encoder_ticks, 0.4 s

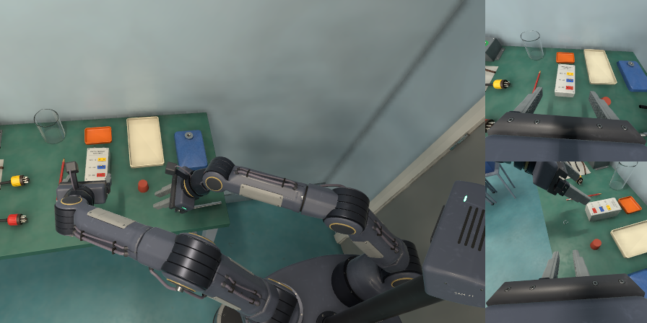R joints -67 67 -20 50 25 43 153, 414 410 140, 21 62 -75, 95 -31 0, 26. L joints 45 23 -5 73 43 52 -86, 523 580 136, 76 -14 -64, -18 -98 0, 92. Torso joints 429. Camera -32 487 1085, 45 -31 -84, -31 -93 17
1288,2805,1818,2621,2328,2540,3792,26,2561,2310,1991,2874,2541,2641,1068,92,429

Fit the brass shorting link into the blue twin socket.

done
